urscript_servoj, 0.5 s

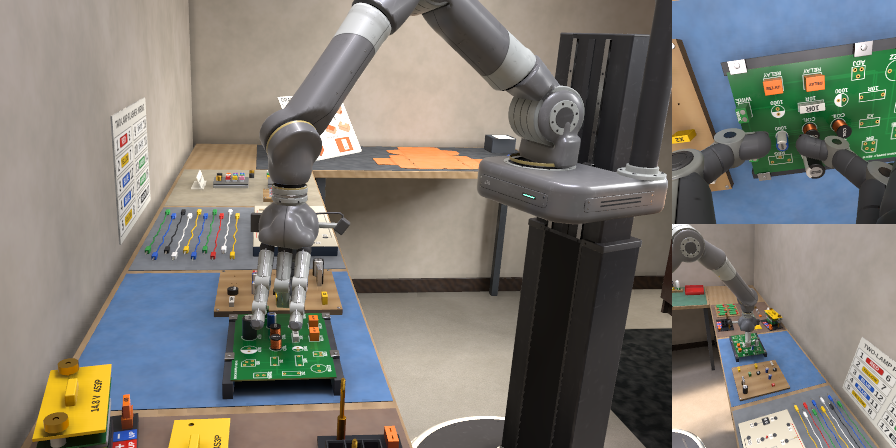R joints 9 46 17 94 -30 48 -56, 653 48 72, 2 2 -100, 51 86 3, 23, tips 0 -25 158, 30 124 157, 0 22 160, -30 120 161. Torso joints 802. Base. Camera 1043 994 518, -43 -85 -29, -90 44 3
servoj([0.1540, 0.8086, 0.3050, 1.6414, -0.5187, 0.8360, -0.9724])
rq_move(216)
set_thumb([0.000, -0.025, 0.158])
set_index([0.030, 0.124, 0.157])
set_middle([0.000, 0.022, 0.160])
set_ring([-0.030, 0.120, 0.161])
set_torso([0.802])
set_base([0.000, 0.000, 0.0000])

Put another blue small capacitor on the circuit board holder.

servoj([0.2998, 0.7859, 0.1646, 1.6555, -0.3654, 0.7992, -0.6944])
rq_move(221)
set_thumb([0.000, -0.023, 0.158])
set_index([0.030, 0.125, 0.157])
set_middle([0.000, 0.021, 0.160])
set_ring([-0.030, 0.124, 0.156])
set_base([0.000, 0.000, -0.0001])
